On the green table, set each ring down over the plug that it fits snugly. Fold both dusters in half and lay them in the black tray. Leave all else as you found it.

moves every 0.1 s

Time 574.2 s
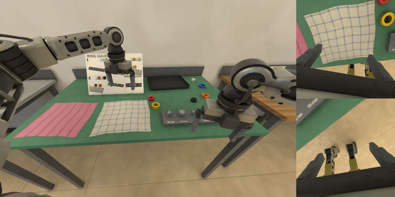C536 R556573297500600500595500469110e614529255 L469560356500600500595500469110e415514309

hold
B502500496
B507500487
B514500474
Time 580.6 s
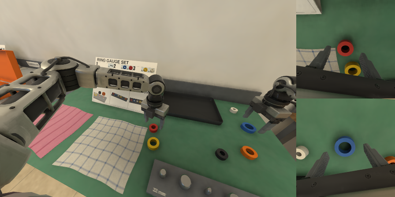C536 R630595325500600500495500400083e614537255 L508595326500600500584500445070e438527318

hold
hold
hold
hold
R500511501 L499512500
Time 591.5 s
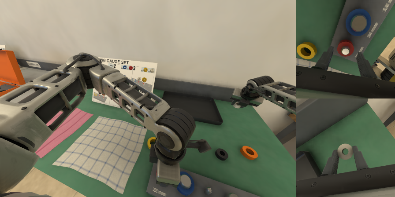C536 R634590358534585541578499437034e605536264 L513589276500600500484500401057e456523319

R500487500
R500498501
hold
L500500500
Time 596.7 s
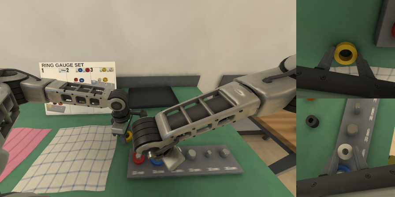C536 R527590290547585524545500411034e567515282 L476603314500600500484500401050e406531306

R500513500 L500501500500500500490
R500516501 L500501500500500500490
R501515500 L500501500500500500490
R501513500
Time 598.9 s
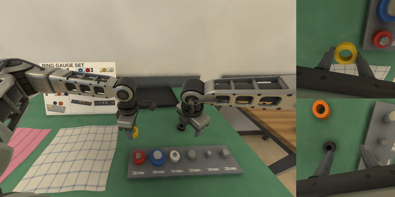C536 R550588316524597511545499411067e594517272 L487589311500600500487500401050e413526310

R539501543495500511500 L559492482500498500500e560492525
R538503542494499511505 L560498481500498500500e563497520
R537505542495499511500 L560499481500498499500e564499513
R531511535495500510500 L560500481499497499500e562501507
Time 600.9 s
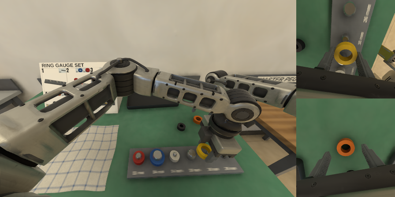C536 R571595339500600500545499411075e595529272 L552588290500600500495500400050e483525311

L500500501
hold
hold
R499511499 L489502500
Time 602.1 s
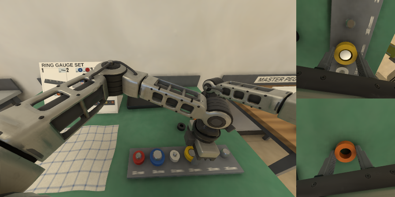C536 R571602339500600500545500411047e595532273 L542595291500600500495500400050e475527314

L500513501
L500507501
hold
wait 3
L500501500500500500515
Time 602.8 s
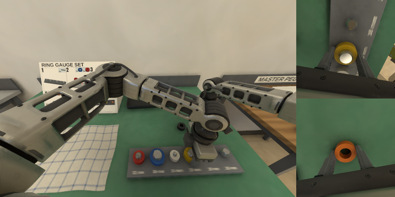C536 R571602339500600500545500411047e595533273 L542598291500600500495500400050e475529314

hold
hold
hold
R501493500 L500492500
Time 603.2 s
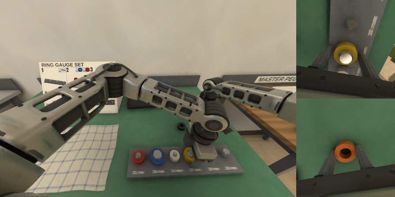C536 R571602339500600500545500411047e595533273 L542598291500600500495500400065e475529314

R501479499500501500500 L500479500
R503467488500504500500 L491472495
R509465468500507500500 L474474486
R514473453500508501500 L466482482
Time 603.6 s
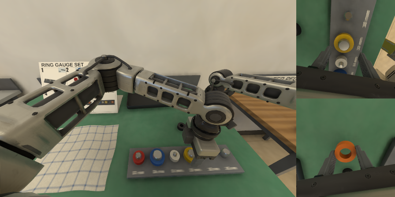C536 R573591332501600500540500408047e602526267 L537588288500600500495500400065e471524315

R517487444500508501500e542486456 L467492483
R518497440499509500500 L477498488
R518500439499509500500 L489500494
R516501445499508500500
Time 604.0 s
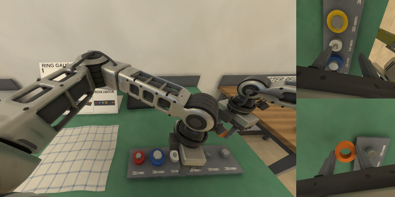C536 R580588307500600501528501404047e619523247 L527586283500600500495500400065e464522317

R513502456499507500500
R508502471
R503501488499502500500
hold
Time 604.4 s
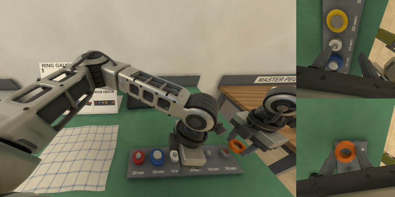C536 R584588294500600500521500402047e624523235 L527586283500600500495500400065e464522317

R500500500
hold
R495501498
R485503496
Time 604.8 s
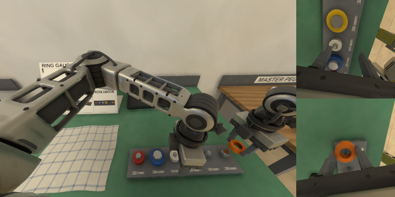C536 R583588293500600500521500402047e624523235 L527586283500600500495500400065e464522317

R479503495
R481503496
R487504497
R494507498
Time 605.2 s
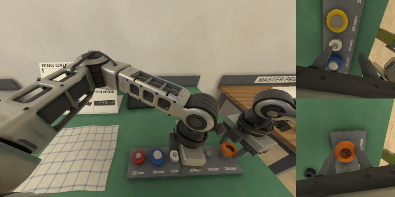C536 R575590292500600500521500402047e623524239 L527586283500600500495500400065e464522317

R499511499
R500515500e500503501
R500517500e499503503
R500515500
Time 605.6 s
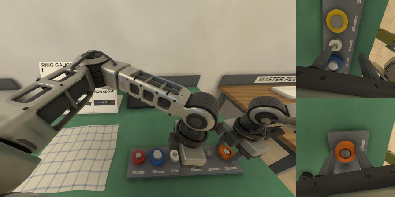C536 R575596291500600500521500402047e622525240 L527586283500600500495500400065e464522317

R500510500
hold
hold
R500501500500500500514
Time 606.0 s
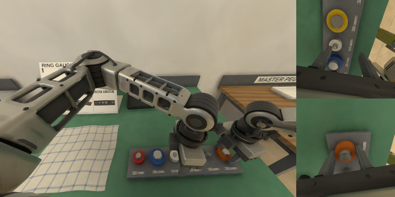C536 R575598291500600500521500402047e622526240 L527586283500600500495500400065e464522317

hold
hold
hold
R500497500 L498500501
R500483500 L484500505
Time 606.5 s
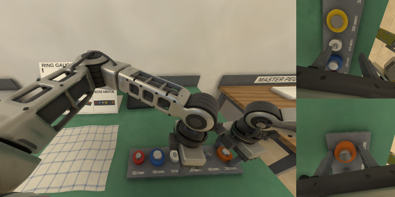C536 R575598291500600500521500402061e622526240 L526586283500600500495500400065e464522317

R497470504500502500500 L469500510
R483473520500508500503 L463500512499500500500e460497503
R469485538500515500500 L465500511
R461495546499518500500 L478500507
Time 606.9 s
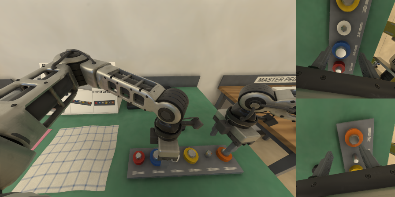C536 R568588300500600500509500400064e617522249 L512586288500600499495499400065e447522319

R459500548500519501500
R459503548501519501500e457500545 L500500501
R461507546501518500500
R469515536501515500503
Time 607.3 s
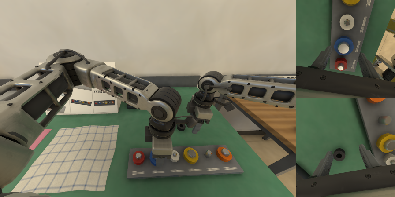C536 R550589321500600500480500402064e599522269 L510586288500600499495499400065e445522319

R480521524501512500500
R491515512501507500500
R498506504
L500500499
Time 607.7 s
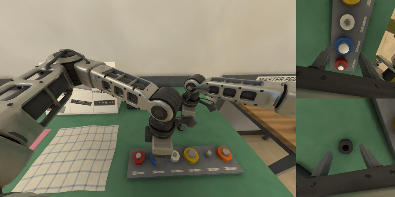C536 R544595328500600500469500405067e592526275 L510586288500600499495499400065e445522319

hold
hold
hold
R499511500
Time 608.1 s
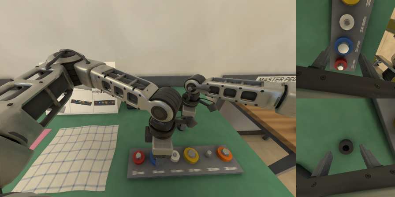C536 R545595328500600500469500405067e592526274 L510586288500600499495499400065e445522319

R498521500
R498520500
R500513500500500500460
R500507500500500500460
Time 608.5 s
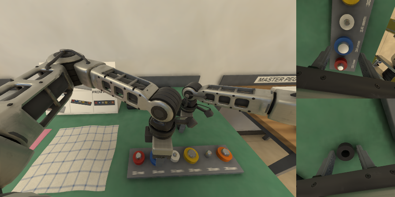C536 R544603328500600500469500405039e591530275 L510586288500600499495499400065e445522319

R500502500500500500460
R500500500500500500490
R500500500500500500490
R500500500500500500490
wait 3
R500486499
R502472496
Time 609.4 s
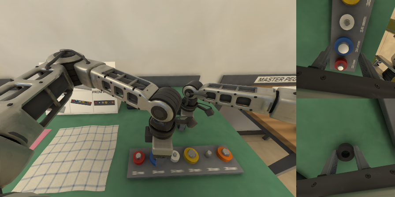C536 R544599327500600500470500405038e591529275 L510586288500600499495499400065e445522319

R510465483
R519467467
R525479456
R528492450
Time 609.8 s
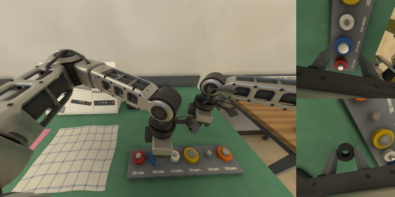C536 R553588312500600501470501405038e603522266 L510586288500600499495499400065e445522319

R530499447
R529500448e534496457
R524502457
R518502468
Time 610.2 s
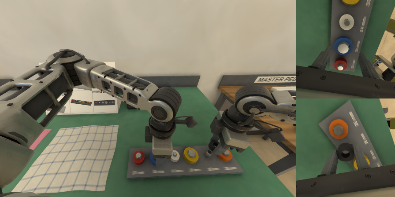C536 R564588292500600501469501405038e618520248 L510586288500600499495499400065e445522319

R510502482
hold
hold
hold
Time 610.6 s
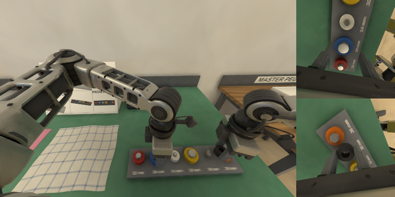C536 R566588289500600500469500405038e620521243 L510586288500600499495499400065e445522319

R492503503
R485505505
R484504505
R487504504
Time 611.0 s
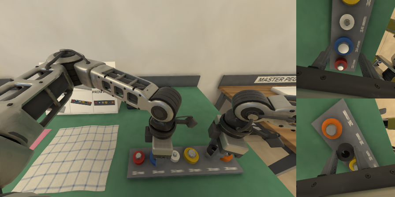C536 R560590291500600500469500405038e618521248 L510586288500600499495499400065e445522319

R493506502 L500500500
R498508501
R500512500
R500516500
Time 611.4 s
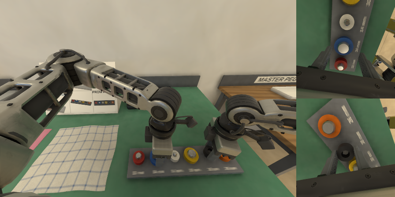C536 R559594291500600500470500405038e617523251 L510586288500600499495499400065e445522319

R500516500
R500514500
R500508500
hold
hold
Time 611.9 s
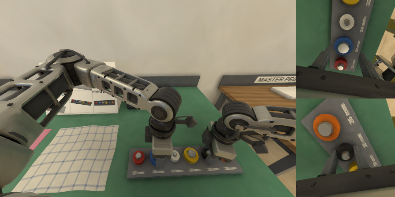C536 R559599291500600500469500405038e616526251 L510586288500600499495499400065e445522319

R500501500500500500515
hold
hold
hold
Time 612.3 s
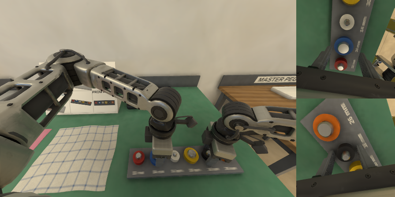C536 R559599291500600500469500405053e616526251 L510586288500600499495499400065e445522319

L500500508500502500497
L500500522500507500500
R500500500 L500500538500513500500
L500500552501518500500
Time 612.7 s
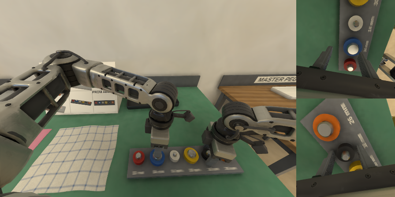C536 R559599291500600500470500405053e616526251 L510586298500600499484499401062e442523319

R501493500 L500500560501521500494e488502499
R500480500 L499500562500522500500e493500499
R495473508500506500497e497484503 L499500561500522500496
R487473520500517500500e485483517 L500499562501522500500
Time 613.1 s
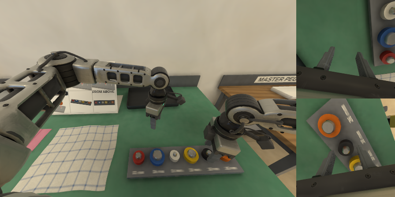C536 R558592292500600500466500406051e616522252 L510586324500600499453499412052e439524318

R478480533500524500496 L500500562501522499497
R473491540500527500500 L501500562501522499500
R472498542500527500497 L501500560501521500496
R473500541500526500500 L501500556501520500500
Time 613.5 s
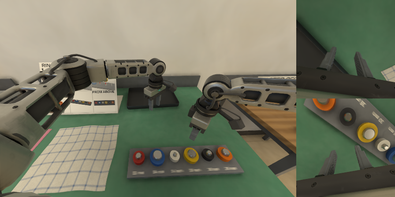C536 R547586309500600500433500426044e603519265 L510586351500600499427499431045e446526319

R475501537500524500500 L501500552501518500500
R479503531501520500500 L501501544502515500500
R485503523501515500500 L501503531502512500500
R492502512 L501502516
